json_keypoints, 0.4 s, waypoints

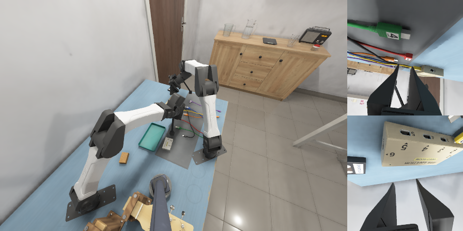R 548 -260 66, 23 73 -64, -94 33 4, 45. L 337 -226 37, 52 -51 -69, 69 72 -2, 25. Camera -90 -28 637, 58 -23 -78, -37 -93 0
{"right": {"points": [520.3, -347.5, 142.9, 578.2, -270.6, 64.3, 517.1, -249.0, 67.1]}, "left": {"points": [275.3, -164.3, 119.3, 353.1, -209.3, 36.6, 321.9, -242.2, 37.5]}}

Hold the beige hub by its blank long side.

{"right": {"points": [520.5, -347.6, 142.8, 578.5, -270.6, 64.2, 517.3, -249.1, 67.0]}, "left": {"points": [278.6, -163.7, 103.5, 355.8, -207.8, 19.8, 324.5, -240.7, 20.6]}}
